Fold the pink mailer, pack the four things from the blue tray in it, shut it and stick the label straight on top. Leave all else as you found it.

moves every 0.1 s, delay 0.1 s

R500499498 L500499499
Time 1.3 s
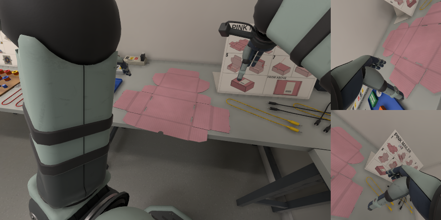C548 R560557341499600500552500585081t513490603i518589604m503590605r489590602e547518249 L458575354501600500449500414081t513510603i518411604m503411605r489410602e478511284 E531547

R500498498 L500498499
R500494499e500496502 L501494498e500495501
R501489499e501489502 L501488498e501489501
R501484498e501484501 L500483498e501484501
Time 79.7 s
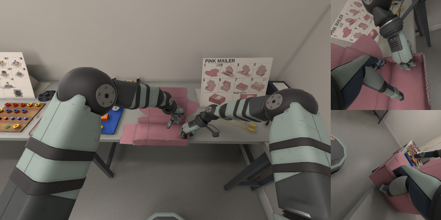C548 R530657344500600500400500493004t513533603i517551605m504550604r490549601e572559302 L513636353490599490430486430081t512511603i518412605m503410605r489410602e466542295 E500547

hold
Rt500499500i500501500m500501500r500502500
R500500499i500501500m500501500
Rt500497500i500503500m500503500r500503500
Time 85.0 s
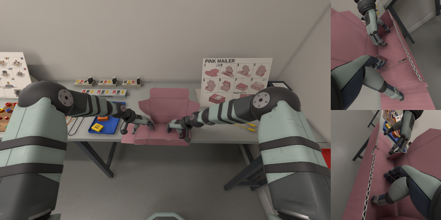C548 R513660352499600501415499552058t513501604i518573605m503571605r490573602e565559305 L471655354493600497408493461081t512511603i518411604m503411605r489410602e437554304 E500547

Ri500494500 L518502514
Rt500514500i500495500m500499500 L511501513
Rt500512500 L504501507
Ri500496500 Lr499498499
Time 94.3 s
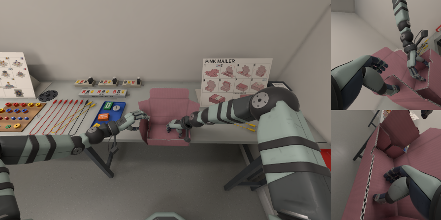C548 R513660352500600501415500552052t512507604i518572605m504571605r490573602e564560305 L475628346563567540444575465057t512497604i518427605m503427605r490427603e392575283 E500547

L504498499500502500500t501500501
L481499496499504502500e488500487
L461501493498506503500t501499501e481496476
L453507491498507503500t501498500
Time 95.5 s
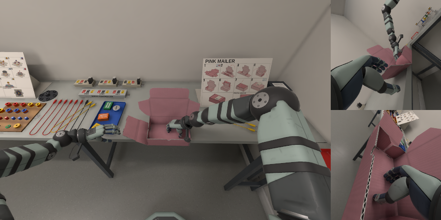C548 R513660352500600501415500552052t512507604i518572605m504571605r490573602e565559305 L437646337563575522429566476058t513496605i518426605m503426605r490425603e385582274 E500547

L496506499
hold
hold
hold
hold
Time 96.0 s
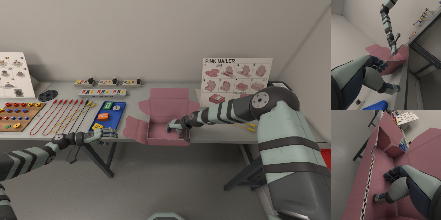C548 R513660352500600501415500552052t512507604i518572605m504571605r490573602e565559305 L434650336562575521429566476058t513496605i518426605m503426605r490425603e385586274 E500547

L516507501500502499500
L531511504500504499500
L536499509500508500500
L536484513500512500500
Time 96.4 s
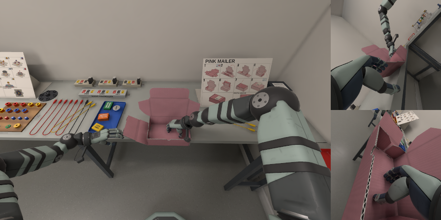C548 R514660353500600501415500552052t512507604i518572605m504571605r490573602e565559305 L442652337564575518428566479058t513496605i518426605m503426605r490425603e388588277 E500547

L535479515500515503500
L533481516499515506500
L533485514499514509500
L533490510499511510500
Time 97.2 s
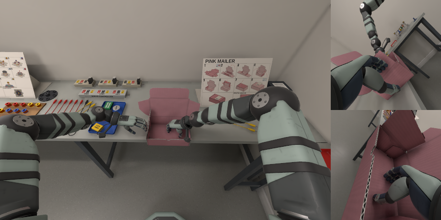C548 R513660352500600501415500552052t512507604i518572605m504571605r490573602e564559305 L469643345546589498411546503057t513496605i518426605m503426606r490425603e407574296 E500547

L515516499500501506500m500500499r500503500
L517517498499501498500t500493500i500506500m500503500r500505500
L518515498499501493500t501479498i500513499m500505500
L517512499499501494500t501474497i500515499m500507500r500505500
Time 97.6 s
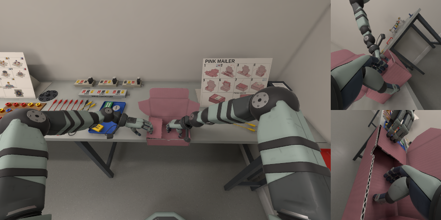C548 R513660352500600501415500552052t512507604i518573605m504571605r490573602e564559305 L476648345542591498410542504052t513493605i518429605m503428605r490428603e413572300 E500547

L514511499500502502500t501487499i500508500m500504500e508507504
L511511499501502511500t499509501i500497501m500502501
L510511499501501516500t499513501
L508511499500501518500i500499500m500502500r500503499
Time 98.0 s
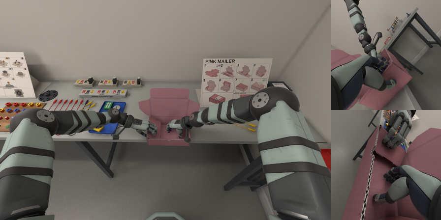C548 R514660353500600501415500552052t512507604i518572605m504571605r490573602e565560305 L481652345536593498407536507038t513484605i518434605m503433605r490432603e417574302 E500547

L504508500501501519500t499505500i500502500
L502506500501500518500t500493499i500503500r500503500
L500505500501500516500t501490499i500503500r500504500
L500505500501500513500t501490499i500503500
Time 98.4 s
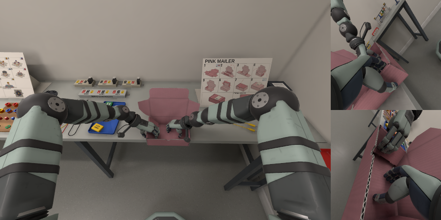C548 R513660352500600501415500552052t512507604i518573605m504571605r490573602e564559305 L481655344510599499401510508040t512486604i518434605m503434605r490435602e428563304 E500547

L500504500501500510500t500494500i500504500m500502500r500503500
L500504500500500507500t500495500i500504500m500503500r500502500
L500504500500500505500t500494499i500505499m500503500r500503500
L499502500500500503500t500492499i500506499m500503500r500503500
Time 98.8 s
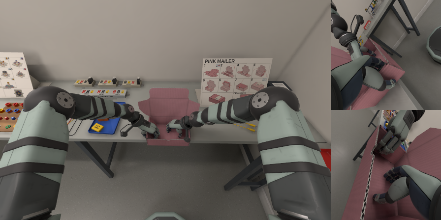C548 R513660352500600501415500552052t512507604i518573605m504571605r490573602e564559305 L480657344497600500400496508031t513480604i518437605m503436605r490439602e435559305 E500547

L499502500t500491498i500506499m500504500r500503500
L499502500t501491498i500506499
L499501500t501490498i500507499m500504499r500503500
L499501500t501490498i500508499m500504499
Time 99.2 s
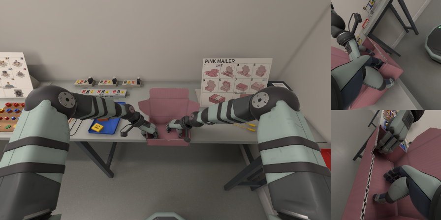C548 R513660352500600501415500552052t512507604i518573605m504571605r490573602e564559305 L479657344495600500400495508024t513476603i518439605m503439605r490441602e436558305 E500547

L498501500500500499500t501489497i500509499m500505499
L497502500500500498500t501487496i499510498m500505499r500503499
L497502500500500497500t502486496i499510498m500505499r500503499
R504512496 Li500512497m500506498
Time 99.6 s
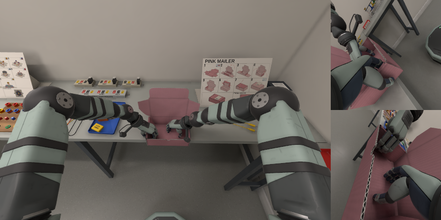C548 R513660352500600501415500552052t512507604i518573605m504571605r490573602e564559305 L479657344497600501400497508021t512474603i517440605m503440605r490442602e434559305 E500547

R503502496 L497502501499500498500t502485495m500507498
R500490495 L497502501t502484495i500514497r500504499
R495477497500501500500t500495500i500504501m500504500r500504500 L497502500t502483494i499514496m500508498
R489468498500503499500t500488500i500511501m500511500r500510500e498478493
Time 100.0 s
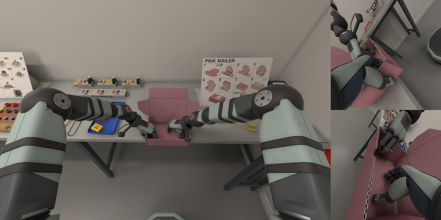C548 R513657350500600500415500552054t512507605i518573605m504573606r490573602e564557303 L478657343500600499400500508020t513474603i518441605m503441605r490443602e432559303 E500547

R481466498498505498500t501484499i500515499m500515500r500514500 Lt502481493i499515496
R475466500497507497500t501487498i500511498m500512500r500510500 Lt502480492m501507498r500504499
R470468502497509495500r500507499 Lt502478491i500516495m501508497
R467473503497510495500
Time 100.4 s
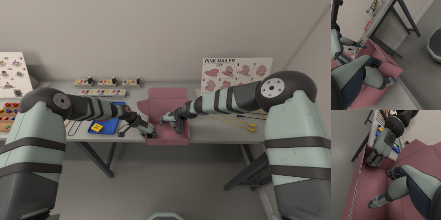C548 R504642350504600496420505560081t513491604i518588605m503588606r490587603e559547300 L478657343500600500400500508019t513473603i517441605m503442605r489444602e432559303 E500547

R465483506496510495500 Lt502477491i500517495m500508498r500504499
R468494508496510496500r500501500 Lt503477490m500507498
R480499505498506498500 Lt503477490i499516495m500507498r501503499
R494500501 Lt503477490i499516495m500508498r501503499
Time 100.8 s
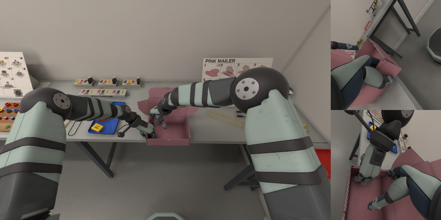C548 R491636353510599490430514570081t513489603i518589604m503589606r490590602e545544298 L478657343500600500400500508009t513468602i518446604m503446604r489447601e433559303 E500547

Li499516494m500508498r500502500
Lt503480490i499518493m500508497
Lt503478488i499519492m501509496r500502500
Lt504476487i499519492m501509496r500503499
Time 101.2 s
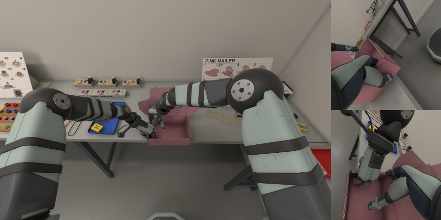C548 R490636353510599490431514571081t513490603i518589604m503589606r490590602e543545298 L478657343500600500400500508004t513465602i518448604m503449604r490449601e432559303 E500547

R502500498 Lt504475486m501509496
R503499497 Lt503474485i496520491m500510496r500503499
Lt503473484
Lt504472483i495520490
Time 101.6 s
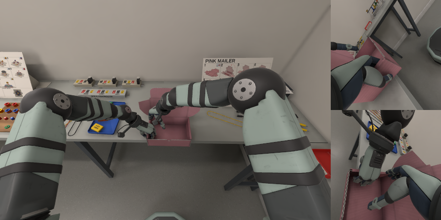C548 R490636353510599490430514570081t513490603i518589604m503589606r490590602e543544298 L478657343500600500400500508003t514465602i522450604m504450604r490449601e432559303 E500547

hold
hold
hold
hold
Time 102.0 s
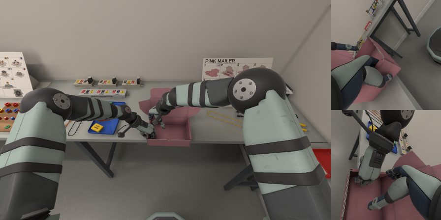C548 R490636353510599490430514570081t513490603i518589604m503589606r490590602e543544298 L478657343500600500400500508003t513465602i518449604m503449604r489449601e432559304 E500547

Lt505471483r501504499
hold
hold
hold
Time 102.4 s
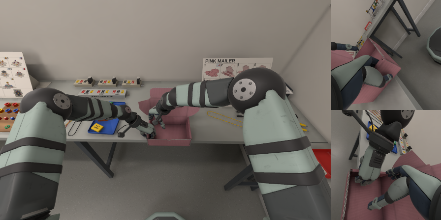C548 R490636353510599490430514570081t513490603i518589604m503589606r490590602e543544298 L478657343500600500400500508003t513465602i517449604m503449604r490450601e432559303 E500547

L500501499
hold
hold
hold
Lt504472483i499521490m501510495r500505498
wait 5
R500508499
R499516498500499500500
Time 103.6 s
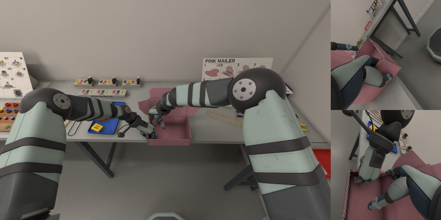C548 R490637353510599490430514570081t513490603i518589604m503589606r490590602e543544298 L478657343500600500400500508003t513465602i519449604m504450604r490450601e432559303 E500547

R501517497
R504515496
R507515494
R508519493 L500501499500500500500
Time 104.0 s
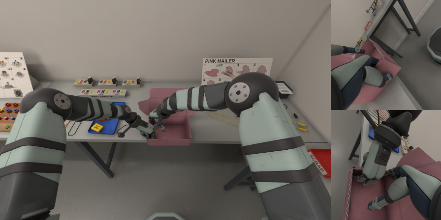C548 R490642353508599492430512570081t513490603i518591603m503589606r490590602e543547300 L477657344500600500400500508003t513465602i519449604m504450604r490450601e432560304 E500547

R506518495 Lt504472484r501505498
R504516497i500493503
Ri499490504
Ri499489505
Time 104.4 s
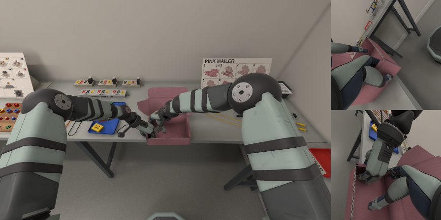C548 R491643353506600494429508570081t513489603i519597601m503589606r490590602e545548302 L477658345500600500400500508003t513465602i519449604m504450604r490450601e432560305 E500547

Ri498487505
Ri498486505
R503512497i498486505 Lt504475486i498518492m500509496
R501503498495499494500i498486504 Lt503479490i498516494m500508497
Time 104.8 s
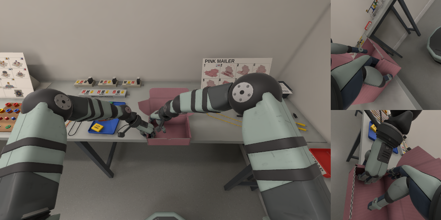C548 R491643353505600494429507570081t513489603i518593603m503589606r490590602e545548301 L477658345500600500400500508003t513465602i519449604m504450604r490450601e432560305 E500547

R498492500i499487504 Lt503483492i498514494m500507497r500504498
R498483502497498496500i500487504 Lt502485494i498514494m500506497
R500478501499497498500i500494502 L499500498t501487495i498513495
R507484499500496501500i501506498 L496501497t501488496m500505498r500503499
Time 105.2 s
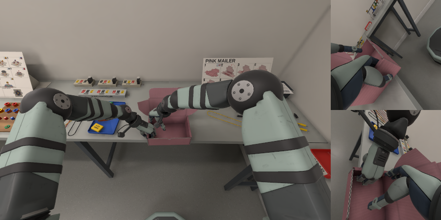C548 R490638353509599492427512568081t513490603i517580607m503589606r490590602e544546299 L478657343500600500400500508004t514466603i518449605m504450604r490451601e432559303 E500547

R514495495501495502500i501509497 L492501497500501500500t501488496i499511496
R519502494502494503500 L491501497m500504498
R519503494503493504500i500506498 L491502497500501500500m500505498
R520503494503493504500 L491502497500502500500
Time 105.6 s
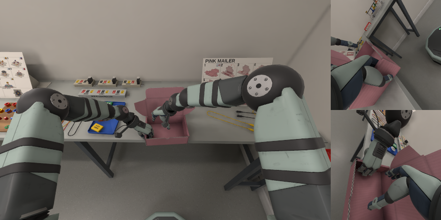C548 R496636351506600495422508562081t513489603i518584606m503589606r490590602e550543298 L475657343500600500400500509004t513466603i517449605m504450604r490452600e431559303 E500547

R520503493503494503500 L490502497
R520504493503494503500
R518503494502494504500e524506501 L497502498
R512502497 Lm500504499
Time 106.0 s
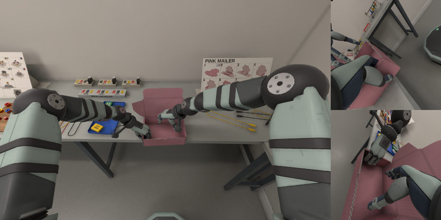C548 R504638349501600500416501554081t513489603i517586605m503589606r490590602e559542298 L472658342500600500401500511004t513466603i517449605m503450604r490452600e429559303 E500547

Lt500488496
R500500499
hold
hold
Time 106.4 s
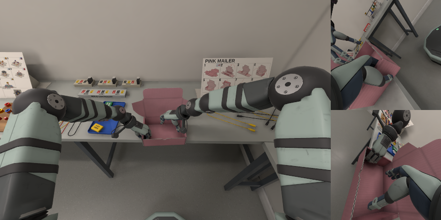C548 R506638349499600500415500552081t513489603i517586605m503589606r490590602e563543298 L472658342500600500401500511004t513466604i517449605m503450604r490452600e429559303 E500547

hold
B503500500
B512500500
L499502500 B523500500
R500502503500500500500 B533500500
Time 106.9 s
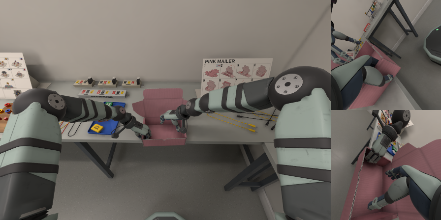C547 R506638349500600500415500552081t513489603i517587605m503589606r490590602e563543299 L471658343500600500401500511004t513467604i517449605m503450605r490452600e429560304 E500547

B539500499
B541499499
B538499500
B531500500
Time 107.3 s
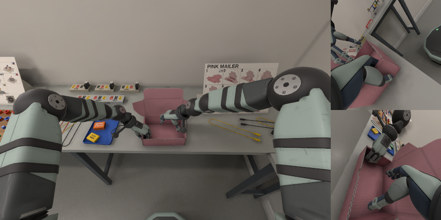C548 R506639349500600500415500552081t513489603i517587605m503589606r490590602e563544298 L472658342500600499401500511004t513467604i517450605m503451604r490452600e429559303 E500547

B520500500
B509500500
hold
R500498497
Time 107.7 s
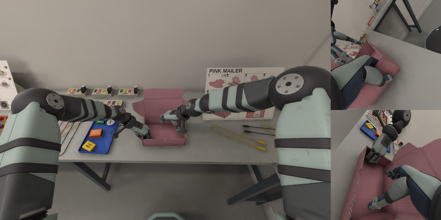C548 R506639348500600500415500552081t513489603i517587605m503589606r490590602e564543296 L472658341500600499401500511004t513467604i517450605m503451604r490452600e429558301 E500547

hold
hold
hold
hold
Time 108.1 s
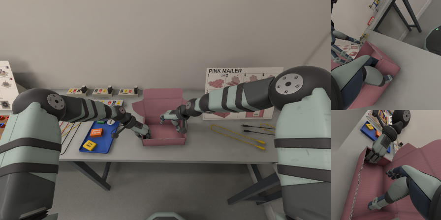C548 R506638349500600500415500552081t513489603i517587605m503589606r490590602e563543298 L471658342500600500401500511004t513467604i517450604m503451604r490452600e429559303 E500547

Lt499487495i500509497
hold
hold
L500500499
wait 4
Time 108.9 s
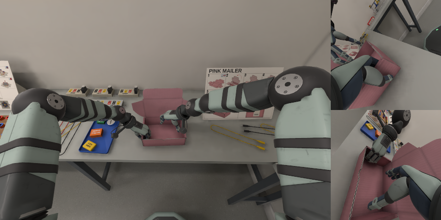C548 R506638349500600500415500552081t513489603i517587605m503589606r490590602e563543298 L471658342500600500401500511004t513467604i517449605m503451604r490452600e429559303 E500547

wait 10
R500515501500499500500 Lt499489495i500508497
R501531503500497500500 Lt499495498i500503499m500501499r500501500
R501537504500496500500 Lt500501500i500499500m500499500r500499500
R501535504501497500500
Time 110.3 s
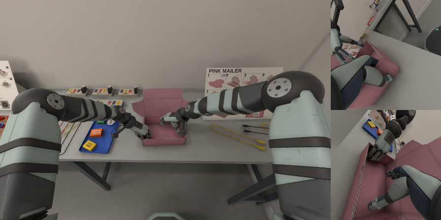C548 R506645349500600500414500550081t513489603i517587605m503589606r490590602e563548300 L471658342500600500401500511005t513467604i517449605m503451604r490452600e429559303 E500547

R501530502501498500500 Lt500501500i500499500m500499500r500499500
R501525500 L500497499
R500519499500499500500 L501483499t500501500i500499500m500498500r500498500
R500514499 L500469499t500506500i500495500m500495500r500494500
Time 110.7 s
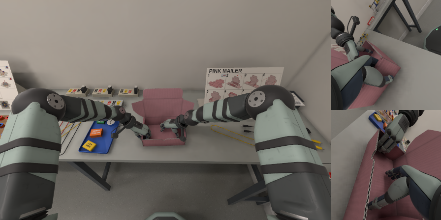C548 R507659351500600500412500547081t513489603i517587605m503589606r490590602e561559304 L471657342500600500401500511008t513469604i517447605m503449604r490451600e429559302 E500547

R502512497m499502500 L499464500500499499500t500513500i500491500m500491500r500490501
Rm499503501 L497467502500498497500t500515500i500488500m500489500r500488502
Rm500503501 L491476505502494493500t500513501i500489501m500490501r500488501
L486485507503490489500t500507500i500494500
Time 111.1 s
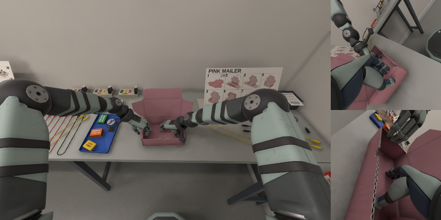C548 R506660352498600502412497547081t513489603i517587605m503588604r490590602e560562306 L471644343502600500400502509028t513480604i517439605m503441604r490442601e426550300 E500547

Rt500501500m500504501 L484493508503488488500t500503500i500498500r500496500
L484496509503488487500i500501500
Rm499505501 L484496509504488487500
L484497508504488487500
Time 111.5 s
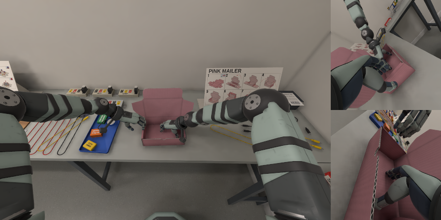C548 R506660352498600502412497547081t513489603i517587605m504587605r490590602e561562306 L465639346519598507402519493040t513487604i517433605m503435605r490434602e413552295 E500547

Rm499506501 L485497507504489487500
Rt500502500 L485497508503489487500
Rm499507501 L485497508503488487500
Rt500503500 L485497508504488488500
